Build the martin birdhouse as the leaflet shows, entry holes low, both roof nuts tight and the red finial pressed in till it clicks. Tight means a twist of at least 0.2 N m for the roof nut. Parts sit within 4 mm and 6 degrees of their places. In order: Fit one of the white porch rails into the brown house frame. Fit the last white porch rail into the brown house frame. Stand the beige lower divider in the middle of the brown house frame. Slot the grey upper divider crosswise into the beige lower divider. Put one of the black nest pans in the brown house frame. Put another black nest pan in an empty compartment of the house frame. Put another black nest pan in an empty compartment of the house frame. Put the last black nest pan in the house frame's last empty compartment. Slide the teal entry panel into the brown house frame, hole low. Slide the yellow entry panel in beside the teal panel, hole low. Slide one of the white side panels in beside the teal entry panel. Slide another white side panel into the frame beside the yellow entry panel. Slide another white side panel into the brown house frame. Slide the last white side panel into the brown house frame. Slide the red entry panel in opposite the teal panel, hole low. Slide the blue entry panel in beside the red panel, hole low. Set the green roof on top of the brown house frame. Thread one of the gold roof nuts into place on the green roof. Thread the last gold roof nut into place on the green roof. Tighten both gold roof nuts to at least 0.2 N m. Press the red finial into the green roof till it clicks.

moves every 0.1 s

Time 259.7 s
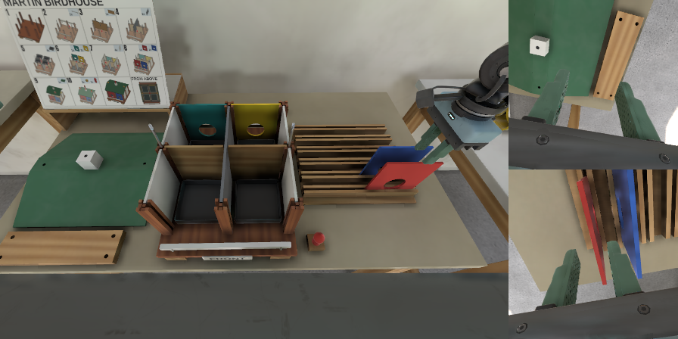C555 R599594325499600500500500600031e636528260 L398553312500600500501500400050e360522249 E500556

hold
R500502500
R501513500
R501524500
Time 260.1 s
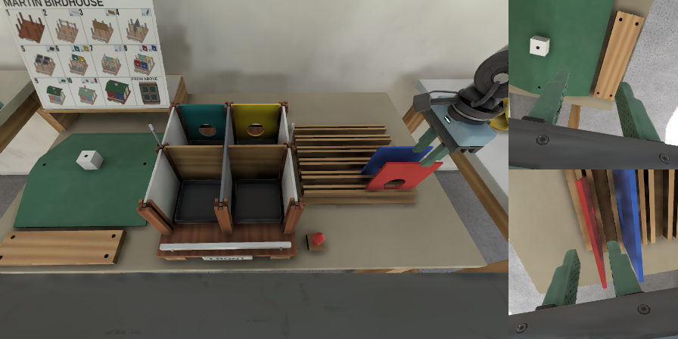C555 R599598325500600500500500600031e636529260 L398553312500600500501500400050e360522249 E500556

R501529500
R500528500
R500523500
R500517500
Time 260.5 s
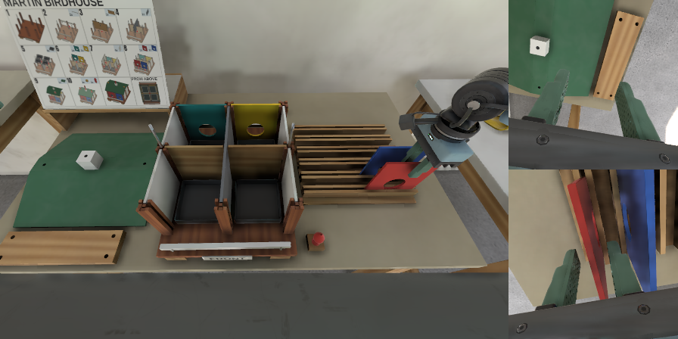C555 R599609325500600499500501600031e635533262 L398553312500600500501500400050e360522249 E500556

R500509500
hold
hold
R500500500500500501470
hold
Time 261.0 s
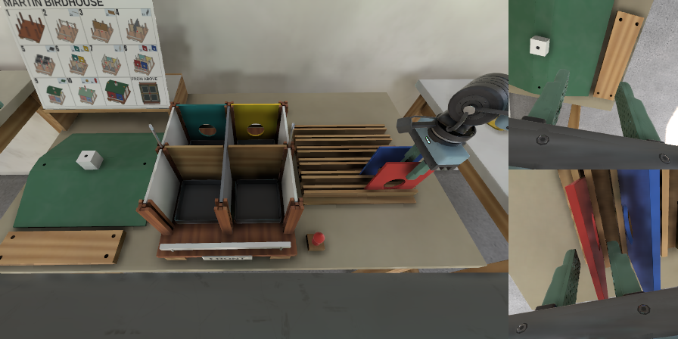C555 R599611325499600500500500600025e635534262 L398553312500600500501500400050e360522249 E500556

hold
hold
hold
hold
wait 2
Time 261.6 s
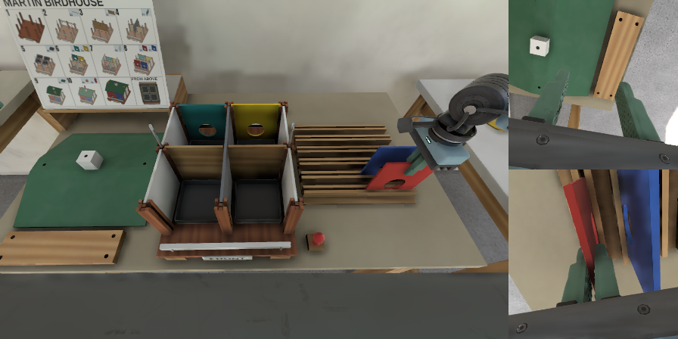C555 R599611325499600500500500600006e635534262 L398553312500600500501500400050e360522249 E500556

Re501504499
hold
R500496500e502506497
R500483500
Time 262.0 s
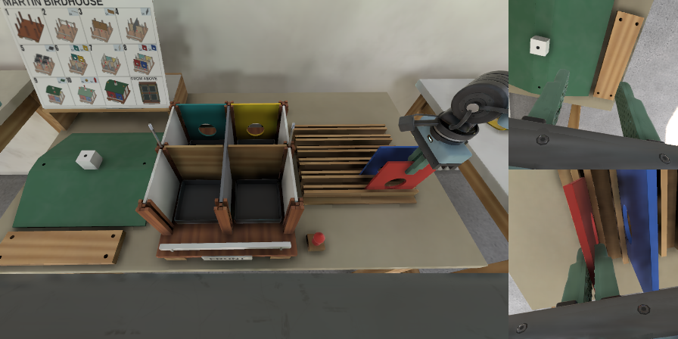C555 R599609325499600500500500600006e636535261 L398553312500600500501500400050e360522249 E500556

R500469500
R500457500
R500451500
R499449500
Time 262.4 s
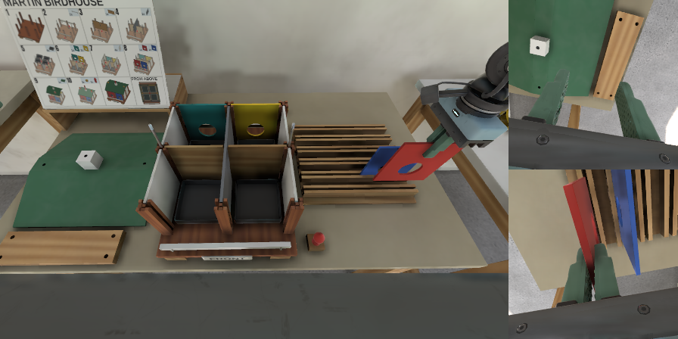C555 R599590325499600500500500600006e637531259 L398553312500600500501500400050e360522249 E500556

R496449500
R489449498e495479502
R481453495e493477505
R471460493e490478509
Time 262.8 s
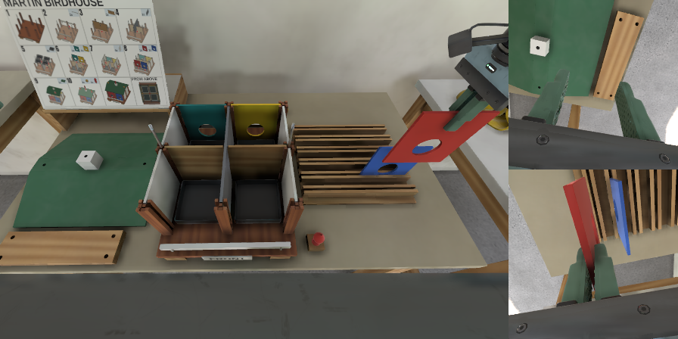C555 R593569324499600500500500600006e635523260 L398553312499600500501500400050e360522249 E500556

R461469491
R455479490
R451489488500500500500
R449495488
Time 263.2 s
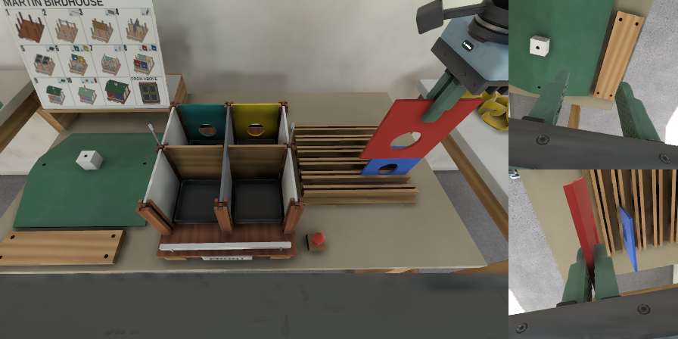C555 R572560319500600500500500600006e629516266 L398553312499600500501500400050e360522249 E500556

R449499488e479486520
R449500487
R449500488
R449500488
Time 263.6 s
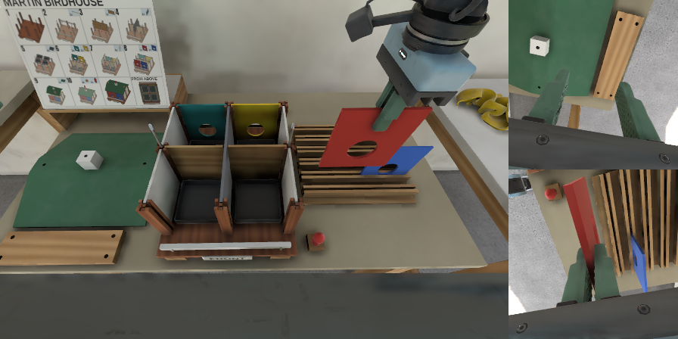C555 R549560314500600500500500600006e618511276 L398553312499600500501500400050e360522249 E500556

R449500488
R449500487
R448500487
R449500487
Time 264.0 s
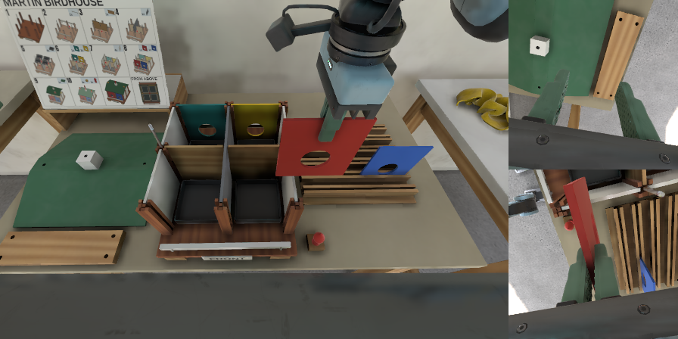C555 R527560309500600500500500600006e602507287 L398553312499600500501500400050e360522249 E500556

R449500488
R449500487e456490513
R449500487e454490510
R449500488e452494509
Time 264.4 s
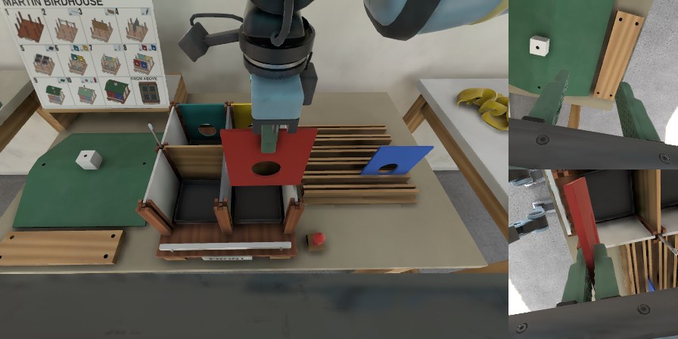C555 R504560304500600500500500600006e582503293 L398553312499600500501500400050e360522249 E500556

R449500487e451495506
R449500487
R450499488500500501500
R452499488
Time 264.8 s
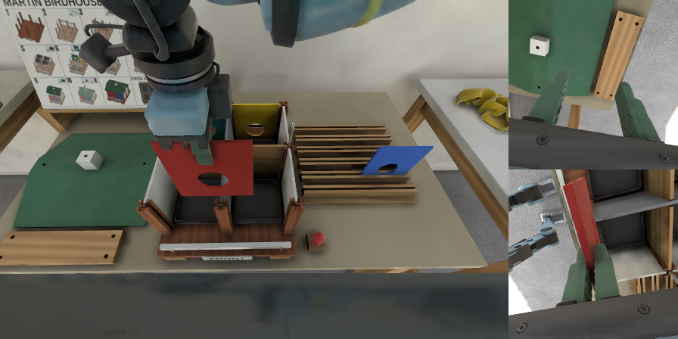C555 R481560298500600500500500600006e560502295 L398553312499600500501500400050e360522249 E500556

R455500489
R462500490
R472500493
R486500497
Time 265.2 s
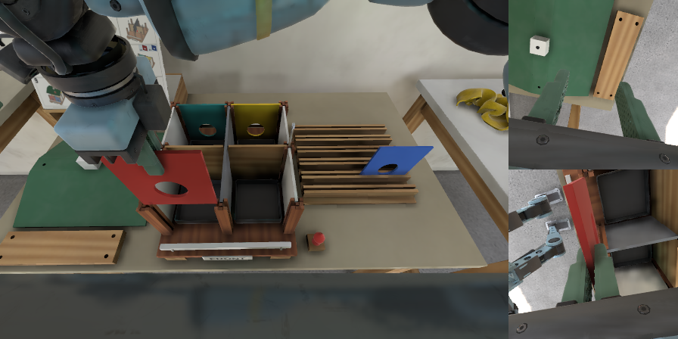C555 R467560295500600500500500600006e543503293 L398553312500600500501500400050e360522249 E500556

hold
R500500500
hold
R500502500
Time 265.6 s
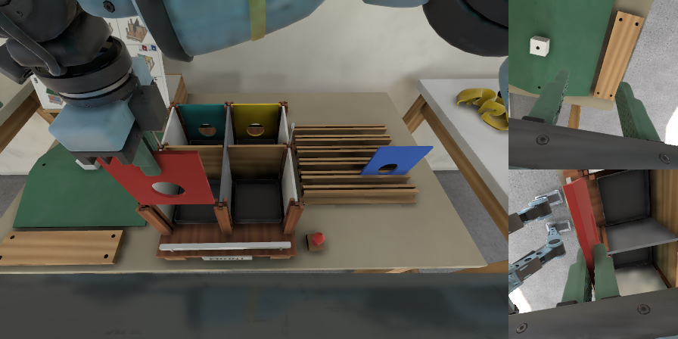C555 R466560295499600500500500600006e542503293 L398553312500600500501500400050e360522249 E500556

R501507503
R502510504
R501509503
R500507501
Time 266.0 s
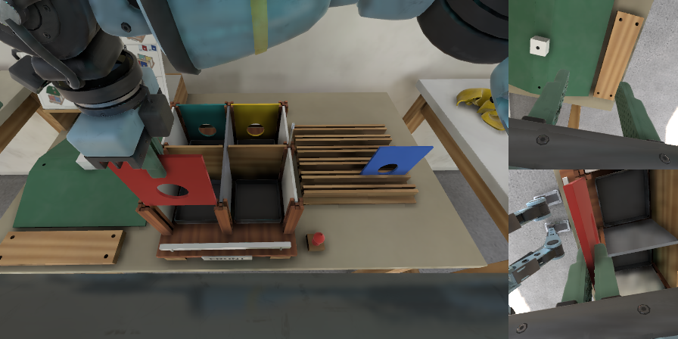C555 R466564296500600500500500600006e543505294 L398553312500600500501500400050e360522249 E500556

R500507499
R500510499
R500516500e500505502
R500524500e499508503
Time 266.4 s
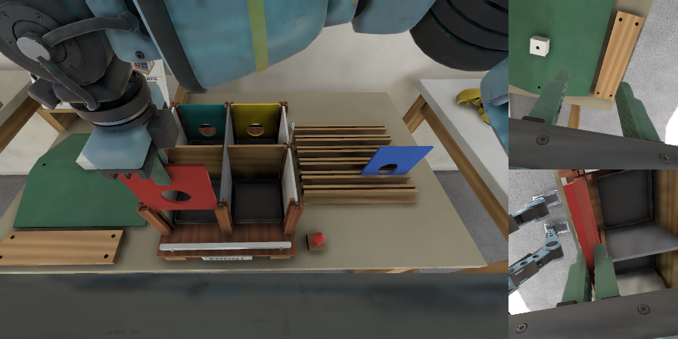C555 R466569296500600500500500600006e542507295 L398553312500600500501500400050e360522249 E500556

R500532500e498514505
R500539499e498518506
R500542499e496518505
R500541499
